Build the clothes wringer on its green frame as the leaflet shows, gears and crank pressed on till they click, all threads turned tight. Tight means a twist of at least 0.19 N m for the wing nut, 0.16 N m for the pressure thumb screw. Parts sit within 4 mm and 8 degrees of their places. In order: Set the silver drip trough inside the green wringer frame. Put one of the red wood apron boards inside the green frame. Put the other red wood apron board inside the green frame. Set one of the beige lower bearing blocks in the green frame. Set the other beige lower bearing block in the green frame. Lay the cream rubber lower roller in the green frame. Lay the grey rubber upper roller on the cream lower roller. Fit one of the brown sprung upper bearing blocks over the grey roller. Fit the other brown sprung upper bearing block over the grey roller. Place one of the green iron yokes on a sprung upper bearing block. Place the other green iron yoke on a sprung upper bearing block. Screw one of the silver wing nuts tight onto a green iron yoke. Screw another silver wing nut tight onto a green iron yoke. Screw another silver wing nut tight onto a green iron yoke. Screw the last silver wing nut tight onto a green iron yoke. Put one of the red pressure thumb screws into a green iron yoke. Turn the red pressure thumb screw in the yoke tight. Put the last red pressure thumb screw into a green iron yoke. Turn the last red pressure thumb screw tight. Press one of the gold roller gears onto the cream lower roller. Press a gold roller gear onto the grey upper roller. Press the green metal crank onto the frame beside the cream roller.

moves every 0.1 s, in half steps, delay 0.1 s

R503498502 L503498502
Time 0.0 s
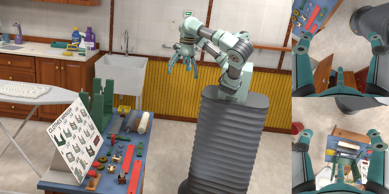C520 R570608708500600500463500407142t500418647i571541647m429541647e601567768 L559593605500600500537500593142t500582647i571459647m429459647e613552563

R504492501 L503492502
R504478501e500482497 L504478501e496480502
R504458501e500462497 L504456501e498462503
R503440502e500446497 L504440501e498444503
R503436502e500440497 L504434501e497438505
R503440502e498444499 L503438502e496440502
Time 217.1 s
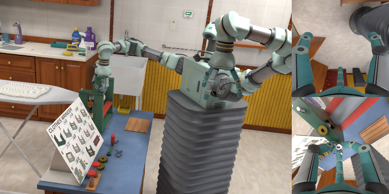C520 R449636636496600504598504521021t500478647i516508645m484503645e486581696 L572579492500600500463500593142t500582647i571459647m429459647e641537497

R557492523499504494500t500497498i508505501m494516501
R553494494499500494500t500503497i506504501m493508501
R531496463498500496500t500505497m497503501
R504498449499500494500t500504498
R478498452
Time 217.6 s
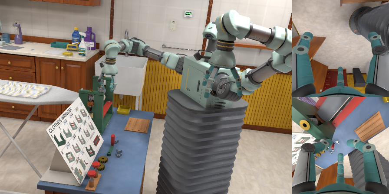C520 R458634639498600502598501519043t500469646i524514647m475515646e489581701 L573578494500600500463500593142t500582647i571459647m429459647e641537498

R463498469t500502500m500499500
R458498497500500497500
R461498524498500496500t500498502
R476498544t500497502
R496496551497500498500
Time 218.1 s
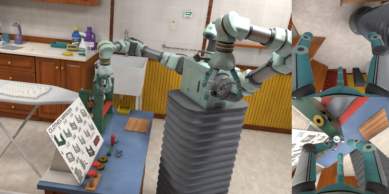C520 R452635633502600502598498519040t500473645i525514647m474515646e486580694 L572579492500600500463500593142t500582647i571459647m429459647e640537497

R519498546t500498501
R537498531500500497500
R546498508
R545498485
R532498466t500502499
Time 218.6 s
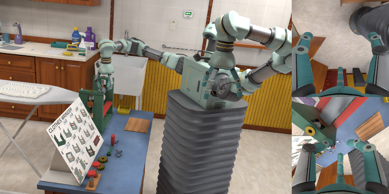C520 R454635641503600501598497519044t500468647i525514647m474515646e489581701 L572578493500600500463500593142t500582647i571459647m429459647e641537497

R514498453t500503499
R488498455
R470498466
R458498490
R458500514t500498501
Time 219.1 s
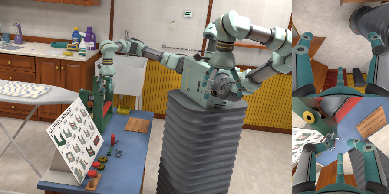C520 R456635633504600501598496519040t500473646i525514647m474515646e486581695 L572578493500600500463500593142t500582647i571459647m429459647e640537497

R470500535
R489498546t500497501
R514498546
R535498537
R546498515
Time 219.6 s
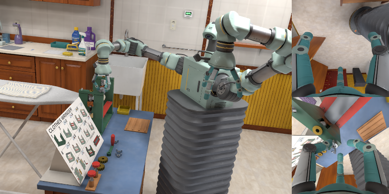C520 R451635638504600501598496520043t500469647i525514647m474515646e487581697 L572579492500600500463500593142t500582647i571459647m429459647e641537497

R547498492
R535498468t500503499
R519500457
R494500454
R474498464
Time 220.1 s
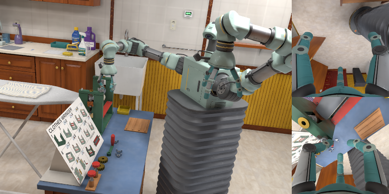C520 R458635637503600501598496519042t500470647i525514647m474515646e488581699 L572578493500600500463500593142t500582647i571459647m429459647e640537497

R460498484
R457498506
R466500530
R483498544t500498501
R507498549t500498501
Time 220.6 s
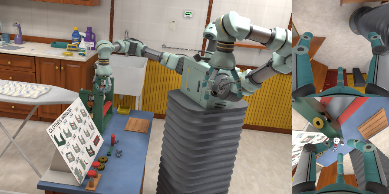C520 R451635634504600501598496520041t500472646i525514647m474515646e485581694 L572579492500600500463500593142t500582647i571459647m429459647e640537497

R529498543
R544498521
R547498499
R539498473t500502499
R523498460
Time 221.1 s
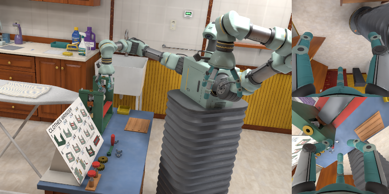C520 R455635641503600501598497519043t500469647i525514647m474515646e489581701 L572578493500600500463500593142t500582647i571459647m429459647e641537497

R502498452t500502499
R483498458
R481498472
hold
Rt500498501
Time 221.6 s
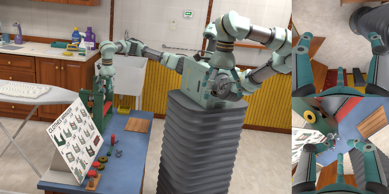C520 R456635633504600501598496519041t500473646i525514647m474515646e486581695 L572579492500600500463500593142t500582647i571459647m429459647e640537497

hold
R500498503t500498501
Rt500498501
hold
hold
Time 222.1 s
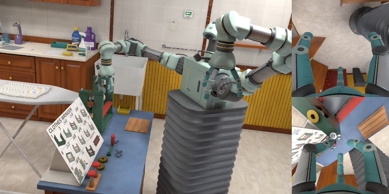C520 R455635632504600501598496519041t500472647i525514647m474515646e486581694 L572578493500600500463500593142t500582647i571459647m429459647e641537497

hold
Rt500498500
R500500503
R489500505
R478502507
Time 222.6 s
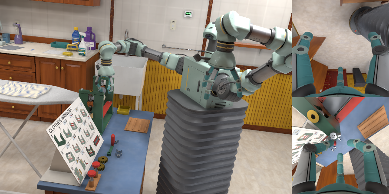C520 R455635632504600501598496519042t500472646i525514647m474515646e486581694 L572579492500600500463500593142t500582647i571459647m429459647e640537497

R474502513t500497501
R478502521
R486500527
R492498531
R497498532
